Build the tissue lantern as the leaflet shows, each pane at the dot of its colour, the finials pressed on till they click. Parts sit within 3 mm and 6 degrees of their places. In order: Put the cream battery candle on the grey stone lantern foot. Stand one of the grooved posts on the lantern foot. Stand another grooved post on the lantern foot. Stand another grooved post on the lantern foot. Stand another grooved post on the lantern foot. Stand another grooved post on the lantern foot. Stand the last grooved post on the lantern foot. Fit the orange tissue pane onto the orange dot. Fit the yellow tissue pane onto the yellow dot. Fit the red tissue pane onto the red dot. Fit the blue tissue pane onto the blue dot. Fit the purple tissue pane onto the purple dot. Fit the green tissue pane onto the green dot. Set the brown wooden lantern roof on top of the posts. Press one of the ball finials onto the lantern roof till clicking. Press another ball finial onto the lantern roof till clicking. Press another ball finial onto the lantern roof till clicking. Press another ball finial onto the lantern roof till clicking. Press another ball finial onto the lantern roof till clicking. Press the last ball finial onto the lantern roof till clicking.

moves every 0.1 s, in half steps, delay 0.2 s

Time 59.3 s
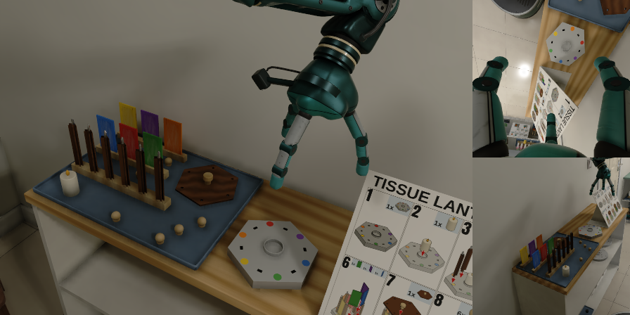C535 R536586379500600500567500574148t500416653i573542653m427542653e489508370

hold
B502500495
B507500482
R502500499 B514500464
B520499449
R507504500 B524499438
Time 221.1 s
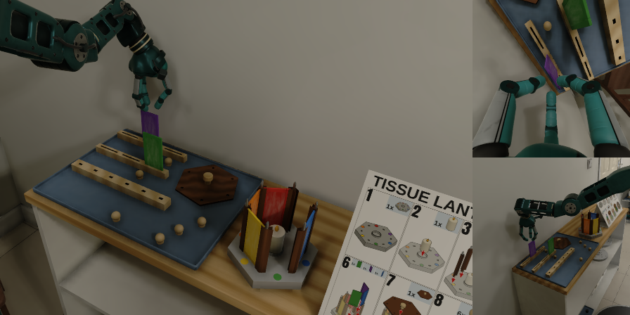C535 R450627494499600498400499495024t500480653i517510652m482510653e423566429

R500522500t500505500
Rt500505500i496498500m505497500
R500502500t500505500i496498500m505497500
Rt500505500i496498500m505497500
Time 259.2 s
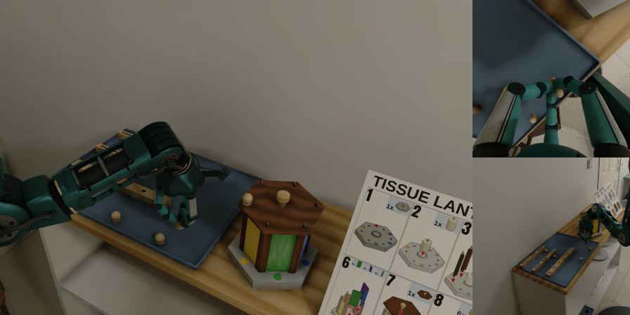C535 R482649408500600500460500408004t500495647i512507650m489506651e418606361

R561416434504538497500t500504498i483491490m516491490
R567420434504540497500t500501500i488494493m511494493
R575424437503540496500t500496502i493497497m506497497
R582432442500538498500t500495503i496498498m505498497
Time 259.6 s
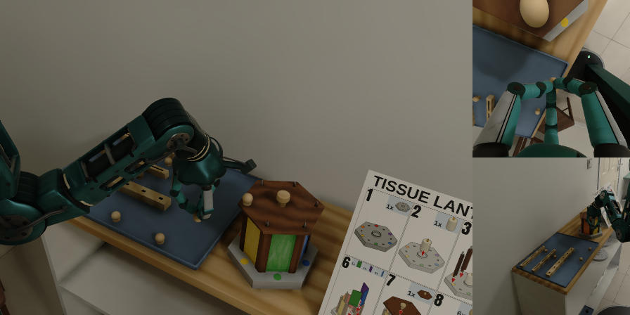C535 R496629393503600504435505424005t500494648i512507651m489506651e428605362

R592444458498532502500t500497502i498499500m501499500
R597460473496526503500t500500501i498499499m502499499
R573478486496516503500t500500503i502501504m498501504
R531494496t500500502i502501503m499501503
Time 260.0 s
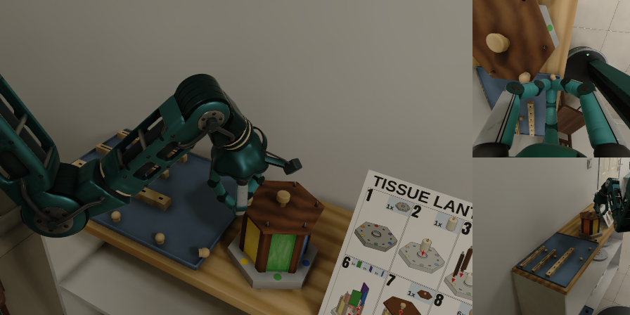C535 R515616384503600503419504442002t500490650i508504649m492504649e447599363

R504500501t500502502i501500503
Rt500505500i497498501m503498501
Rt500505500m504498500
R500500500500500500500i495497500m504498500
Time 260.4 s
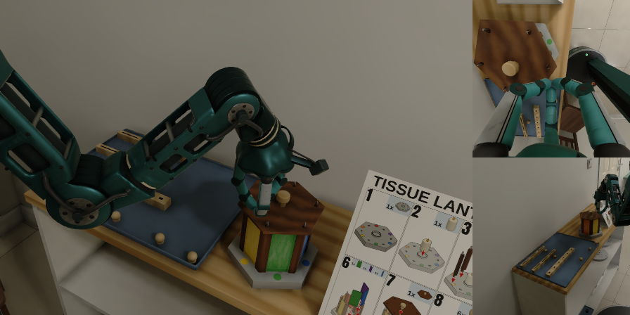C535 R519616383502600502417503444003t500491653i509505652m491505652e451597363

Rt500504498i496498498m504498498
Rt500506497i494497496m506497496
R488506500500490500500t500503498i497498497m503498497
R474512501498476498500t500494499i504502499m496502499
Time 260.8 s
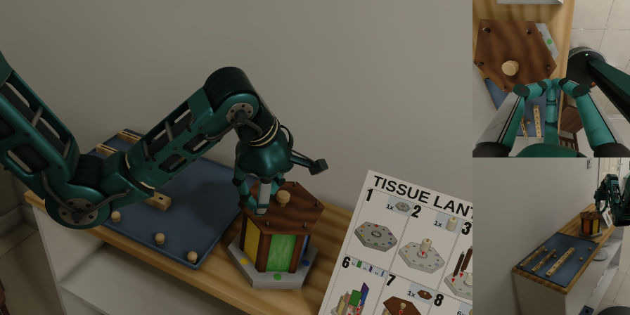C535 R519616383502600502417503444000t500493653i507504653m493504653e451597363

R451526502497458496500t500486500i511506500m489506500
R431540503497438494500t500485500i512507500m488507500
R420558507497424496500
R419572513496418499500
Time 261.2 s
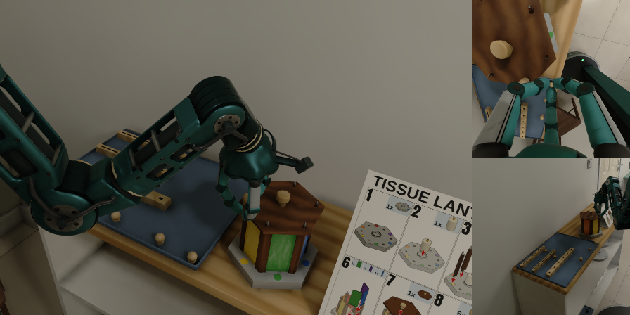C535 R512620383504600501433503426013t500485653i512507652m488507652e446599362

R431584521496420503500
R444594525497428508500
R460590525497442508500
R473576521499456506500
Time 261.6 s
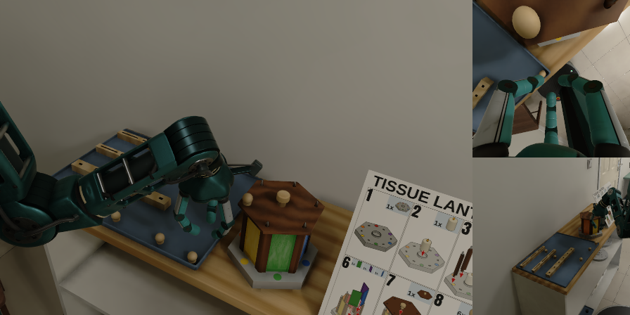C535 R494639387503600500492500400029t500477653i520511652m480511652e430605360

R484556512501472504500
R491538505502486502500
R498520502500496500500
R500508500
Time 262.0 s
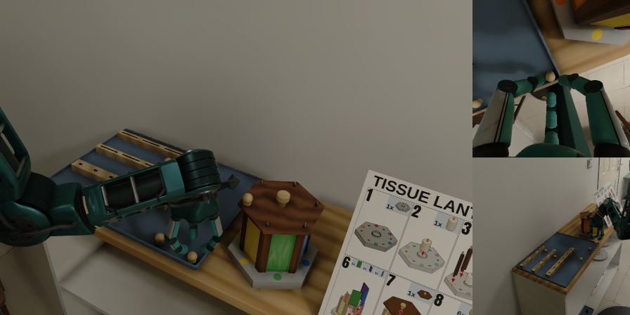C535 R490652390500600500515500401029t500477653i520511653m480511652e429605360

hold
R500500500
hold
hold
R500512500
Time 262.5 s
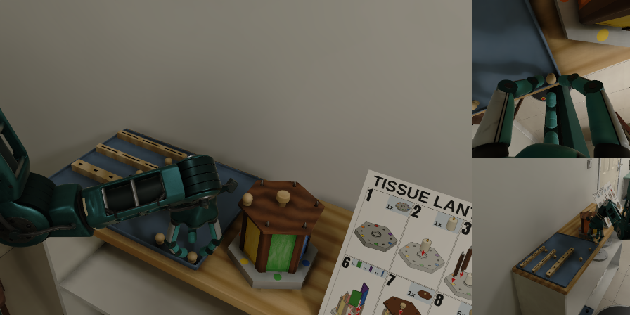C535 R490653390500600500515500401029t500477653i520511653m480511652e429605360

R500524500
R498528498
R500522498t500504500i497499500m502499500
R500512500t500506500i496497500m504498500
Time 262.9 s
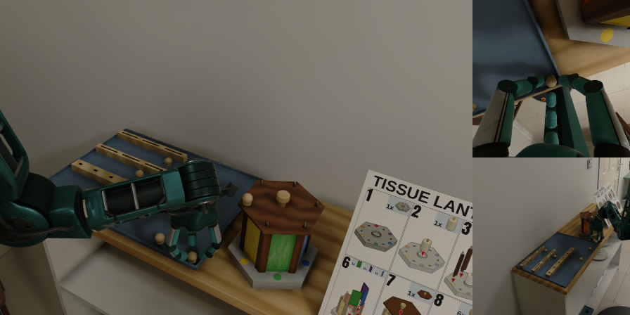C535 R490657390500600500515500401029t500477653i520511653m480511652e428605360

R500504500
Rt500506500i496497500m504498500
R498502500t500506500i496497500m504498500
Rt500506500i496497500m504498500
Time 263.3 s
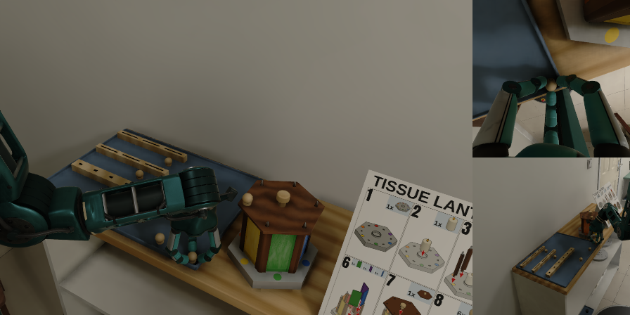C535 R490658390500600500515500401021t500483653i516510652m483510652e428605360

Rt500501500i499500500m501500500
Rt500513492i483490490m516491490
Rt500526483i469482476m531482476
R500500502t500534475i461477463m539478464
R500482500t500532477
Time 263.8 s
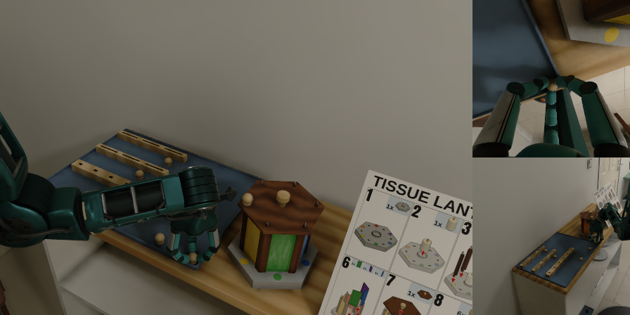C535 R490658390500600500515500401013t500487652i514508652m486508652e428605360

R502460498t500531477m537479466
R513432494500504498500
R528412488501510494500t500530478
R547402480501520494500
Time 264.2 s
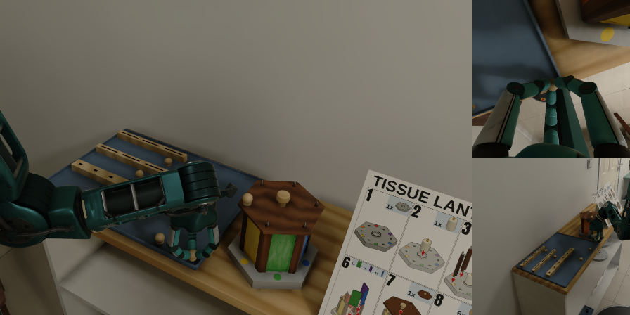C535 R490654390500600500515500401011t500489651i513507652m487507651e428605360

R560400474502530498500t500524482i470483472m529483473
R572406473504538501500
R563428478504534501500t500496505i503502505m496502506
R532466488502518500500m496502505
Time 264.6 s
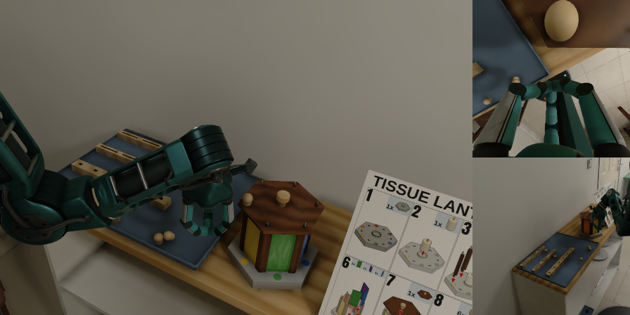C535 R499634386504600501501501400000t500495648i506503648m494503647e437603360

R506492497t500498504i502501504m498501504
Rt500503501i497498501m502499501
R498500502500500500500t500501500i501500500m500500501
R488508511500508502500t500492500i506503500m495503500
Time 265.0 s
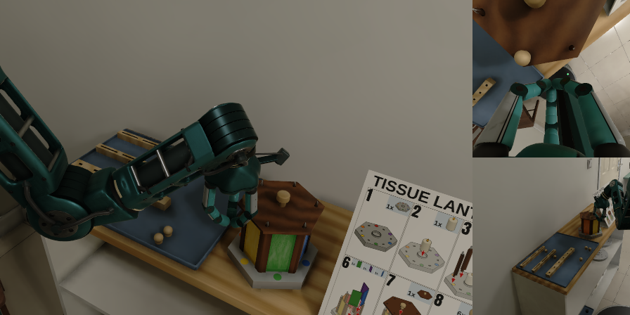C535 R508625383503600502485503401003t500491653i509505652m491505652e445600360

R475522523497516504500t500486499i511506499m490506499
R450538544495528505500t500486500i510506500m489506500
R425554563495540505500t500491500
R408564572496544503500
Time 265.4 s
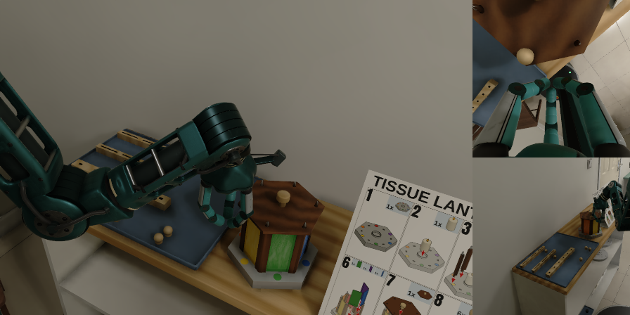C535 R504628387501600501477501403017t500483653i514508652m486508652e439602362

R402568572498542502500
R411566563502532498500
R425562550504522497500
R449552534503514496500
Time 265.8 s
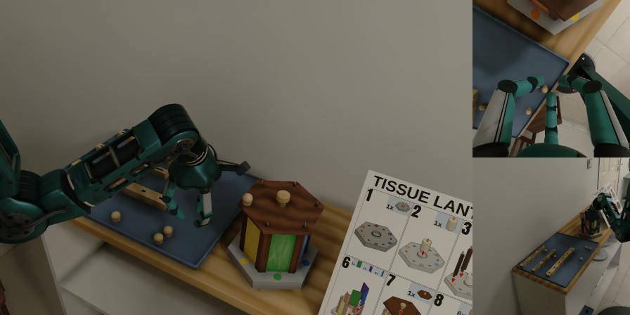C535 R486640400498600498451497413029t500477653i519511653m480511653e422606362

R471542518502506498500
R489526509
R496510501
hold
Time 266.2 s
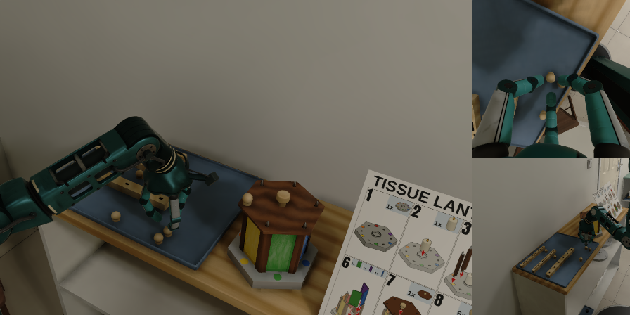C535 R474652408500600499441500419029t500477653i519511653m480511653e411607356

hold
R500500500
hold
hold
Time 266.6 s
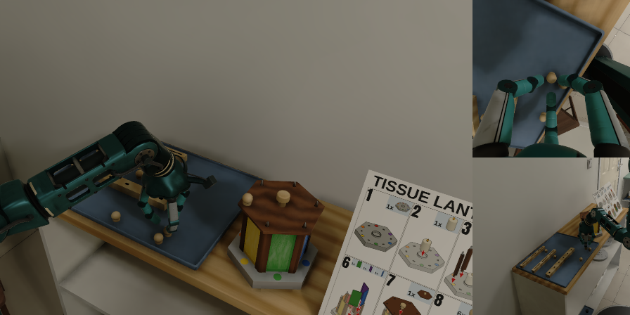C535 R474653408500600500441500419029t500477653i519511653m480511653e411607356

R502514500
R502526498
R500526498
R500522498
R500514500
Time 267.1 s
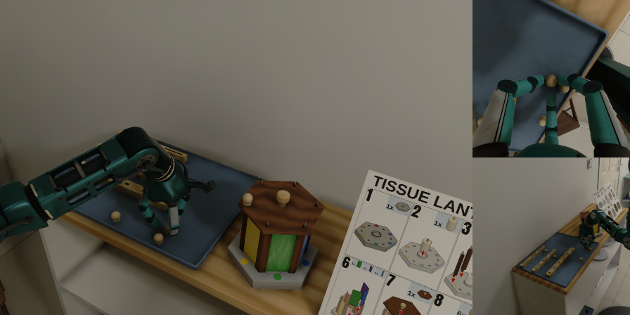C535 R474657408500600500441500419029t500477653i519511653m480511653e410607356

R500506500
hold
hold
Rt500504500i497498500m503498500
Rt500506500i495497500m505497500
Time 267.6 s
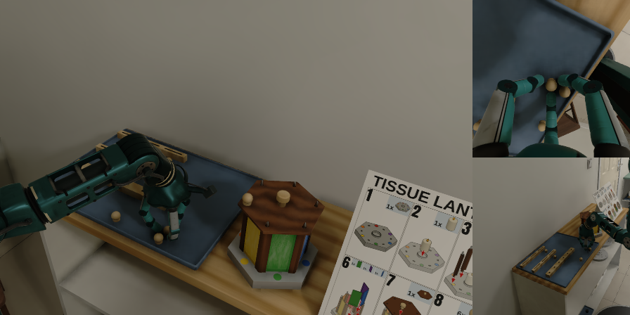C535 R475659408500600500441500419029t500477653i519511653m480511653e410607356

Rt500506500
Rt500506500i495497500m505497500
Rt500506500i495497500m505497500
Rt500502499i498499499m502499499
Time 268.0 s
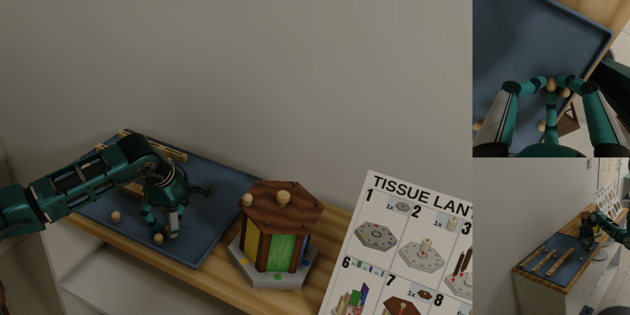C535 R475659408500600500441500419019t500483653i515509653m484509653e410607356

Rt500514492i483490489m517490489
Rt500526483i469482474m532482474
Rt500534476i460477462m540477462
hold
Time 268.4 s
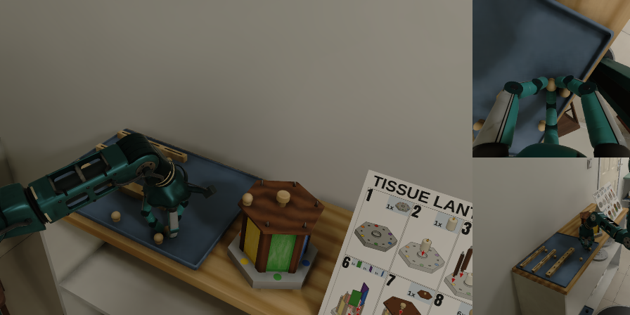C535 R474659408500600500441500419014t500485652i513508652m486508652e410607356

Rt500532477i462478464m538478464
hold
hold
R500480500
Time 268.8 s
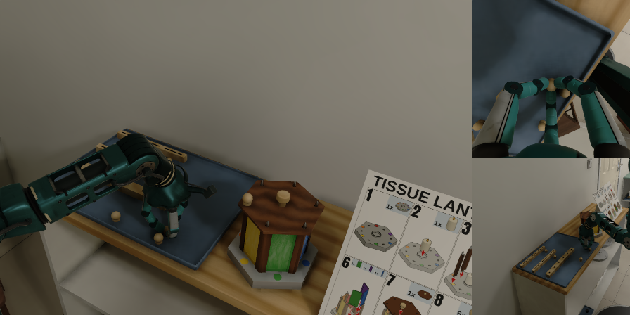C535 R474659408500600500441500419012t500487651i512507651m487507652e410607356

R502458498500502500500
R516438488500508500500
R534426474500514500500
R554418459502522500500
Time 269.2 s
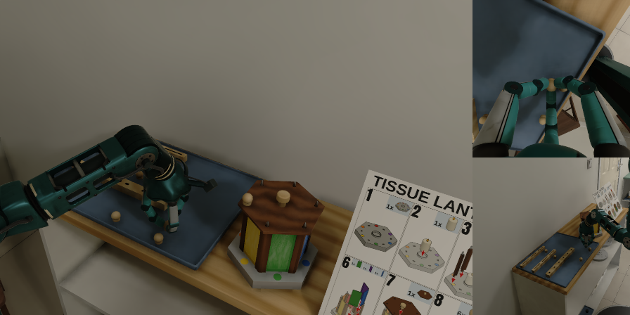C535 R476651407500600500439500421012t500487651i512507651m487507652e411607357

R568418447502526500500
R577418440502528498500
R581422438503528496500
R587428441503526496500
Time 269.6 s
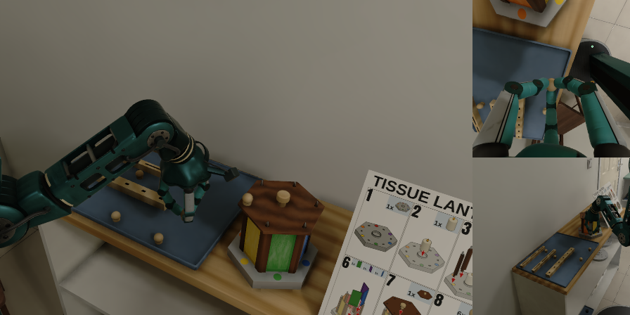C535 R487635398501600502428502431011t500487651i512507651m487507652e418606360

R592434448500522498500
R598444459498514500500
R601456471496508501500
R589474484496504503500
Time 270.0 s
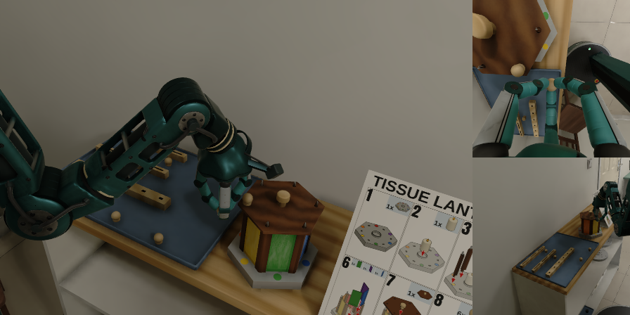C535 R509619385503600503416504446011t500487651i512507651m487507652e441601363

R570492491496502503500
R541510497496500501500
R516518500t500531478
R502514500
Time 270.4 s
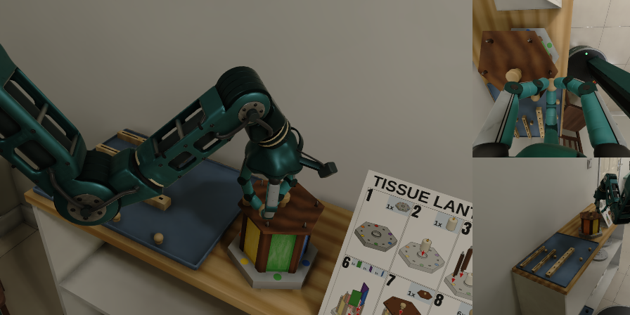C535 R524617382500600500415500447011t500487651i512507651m487507652e455595364

hold
hold
hold
hold
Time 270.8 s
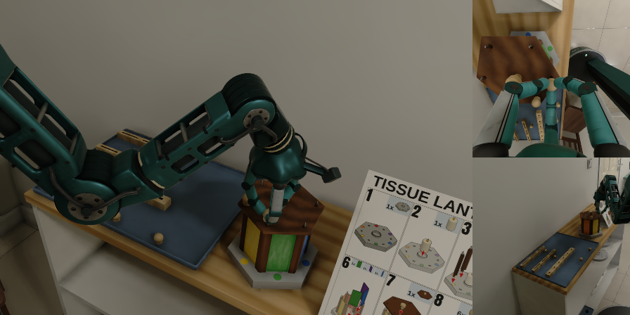C535 R525618382500600500415500447011t500487651i512507651m487507652e454595364

R502504500
R502508500
R500514500
R500520500
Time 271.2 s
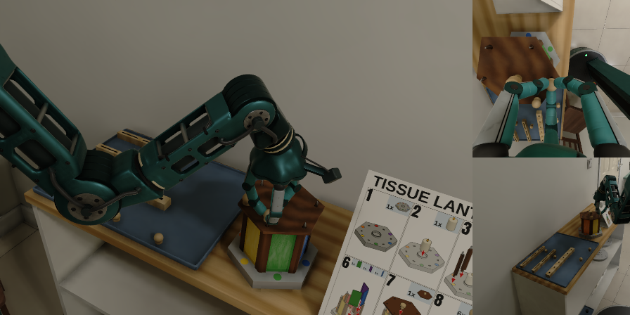C535 R525619382500600500415500447011t500487651i512507651m487507652e454595364

R500524500
R498524500
R496524499
R496526499
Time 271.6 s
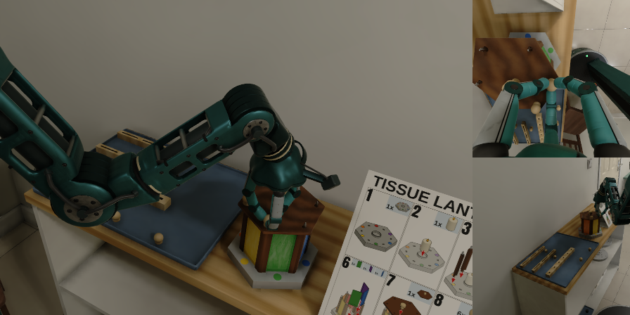C535 R525622382501600500415501447011t500487651i512507651m487507651e453596364

R498526500
hold
hold
hold
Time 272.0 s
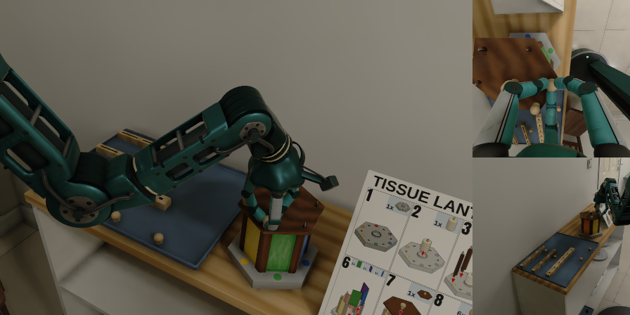C535 R525623382502600500415502447011t500487651i512507651m487507651e452596364

R498514502t500517491i478487486m522487486
R500504502t500500499i499500500m501500500
R502502502t500499500i501500500m499500500
Rt500499500i501501500m499501500
Rt500499500i501501500
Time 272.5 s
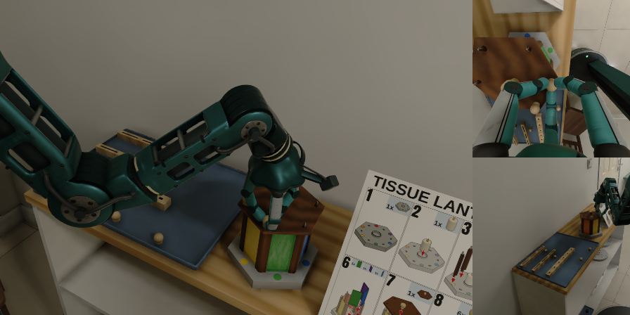C535 R525622382501600500415501447013t500486651i513507652m487508652e452596364

R496500499t500498500i501501500m499501500
R498482500t500492500i506504500m494504500
R498464500t500490500i508504500m492504500
R485456506500498500500t500493500i506503500m494503500
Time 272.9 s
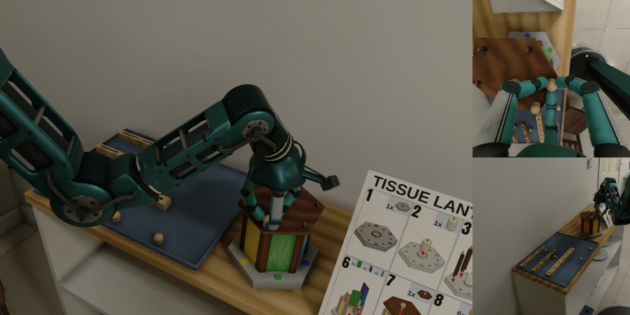C535 R525622382500600500415500447019t500483652i515509652m484509652e453596364

R462460515500496498500t500500501i501501501m499500501
R426476528501492496500
R398496539501488496500
R387518547500484500500
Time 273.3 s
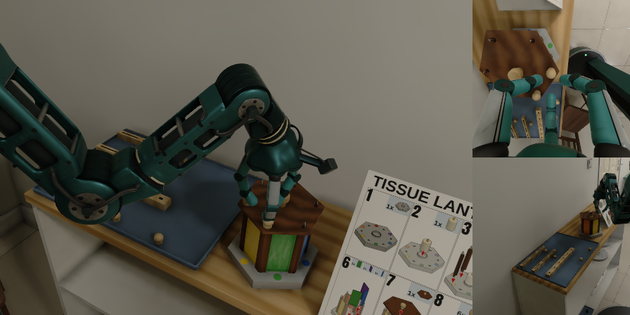C535 R519613385502600500416502445032t500476652i521512652m479512652e450597365

R388536552500480502500
R390548552497478504500
R394554550497476506500
R397558549497472506500
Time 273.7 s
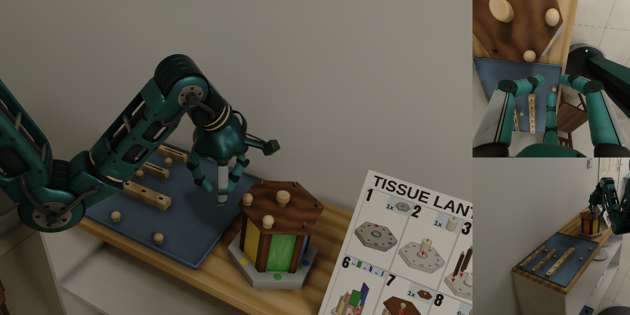C535 R498617393503600500423503437029t500478653i520512653m480512653e436603365

R395560548497470504500
R395560546499468504500
R397562545501466504500
R399564543502464502500
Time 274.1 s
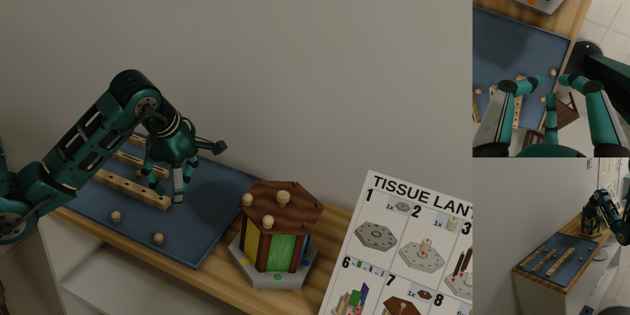C535 R475629404501600498437499422029t500478653i520512653m480512653e417606361

R404564542502464502500
R417560533504470501500
R432554525504476501500
R457544516504484501500
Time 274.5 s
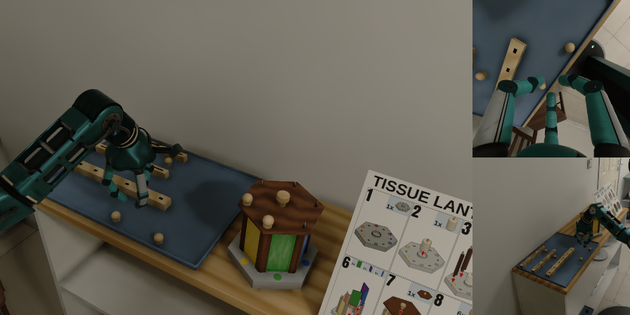C535 R454642413500600497460498409029t500478653i520512653m480512653e407606351

R481532509504492503500
R494518503
R500506500502500500500
hold
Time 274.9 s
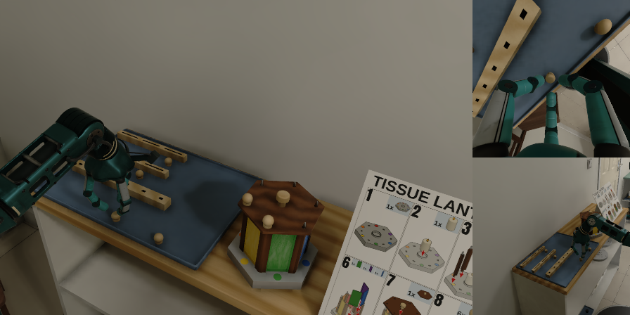C535 R443652417500600499472499404029t500478653i520512653m480512653e404606345

hold
hold
R500514500
R500526500
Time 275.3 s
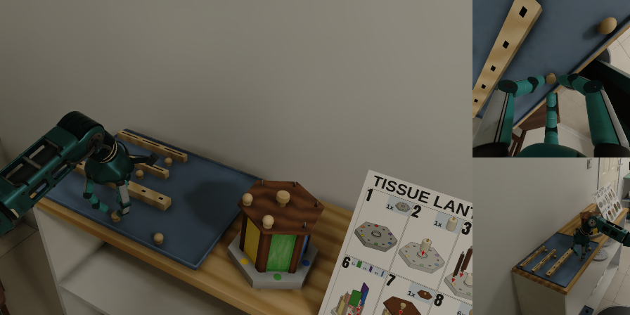C535 R443653417500600500472500404029t500478653i520512653m480512653e404606345

R500526500
R500520500
R500512500
R500506500
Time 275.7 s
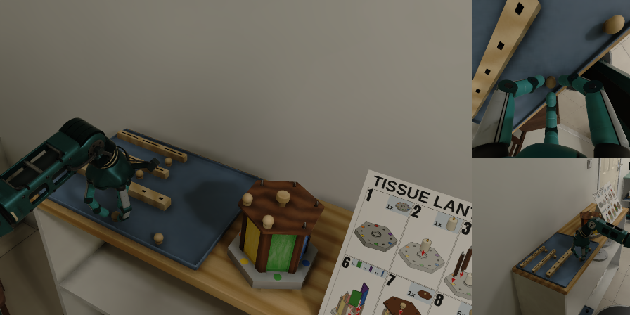C535 R443657417500600500472500404029t500478653i520512653m480512653e404605344

hold
hold
Rt500503500i497498500m503498500
Rt500505500i495497500m505497500
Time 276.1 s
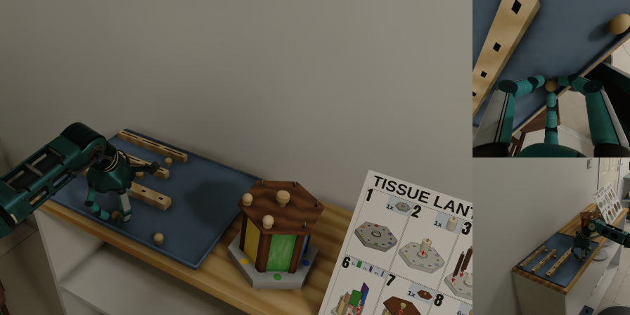C535 R443659417500600500472500404029t500478653i520512653m480512653e404605344

Rt500505500
Rt500505500i495497500m505497500
Rt500505500i495497500m505497500
Rt500505500i495497500m505497500
Rt500507497i490494495m510494495
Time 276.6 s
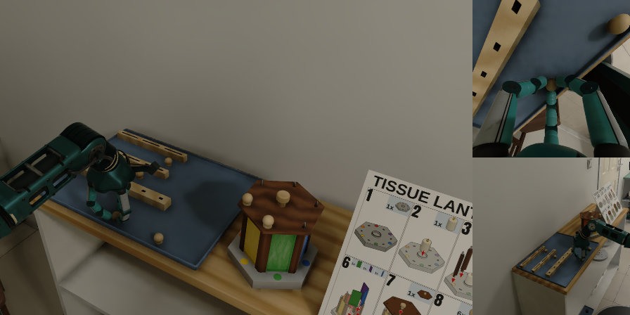C535 R443659417500600500472500404019t500483653i515509653m485509653e404605344

R500502500t500520488i475485481m525485481
Rt500531478i463478465m537478465
Rt500533475i461477461m539477461
Rt500532477i462478463m538478463
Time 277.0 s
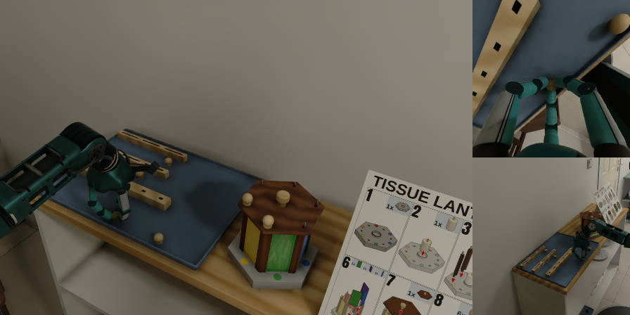C535 R443659417500600500472500404014t500485653i513508653m487508653e404605344

hold
Rt500531478
hold
hold
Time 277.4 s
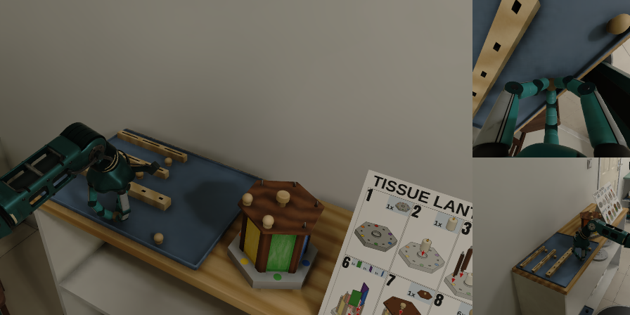C535 R443659417500600500472500404011t500487651i512507652m488507652e404605344

R500480500
R504456501
R526440501500506500500
R554434501498514500500
R587432502496520499500
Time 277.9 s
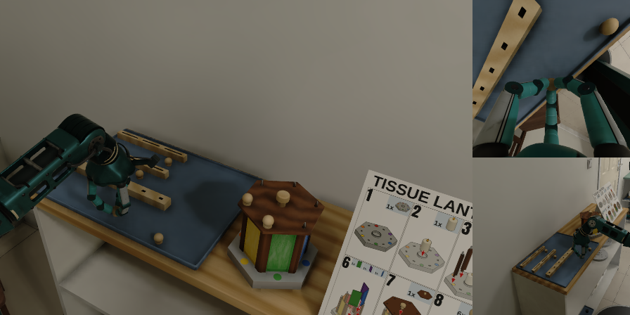C535 R445651417500600500470500405011t500487651i512507652m488507652e404606346

R607436500496524499500
R619440498498524500500
R622442494498522498500
R622444492498520498500
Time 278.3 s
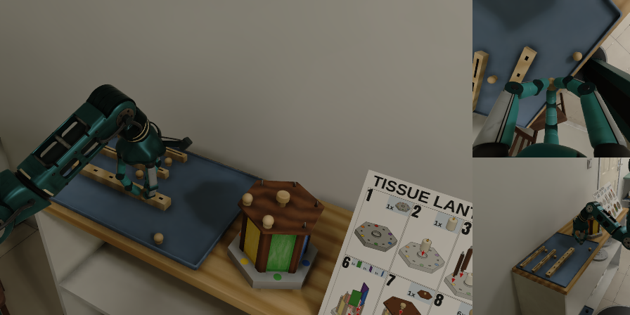C535 R464638417500600499457499410011t500487651i512507652m488507652e411607357

R622446492500516500500
R624448492500514500500
R622448490500512498500
R618452490500508498500
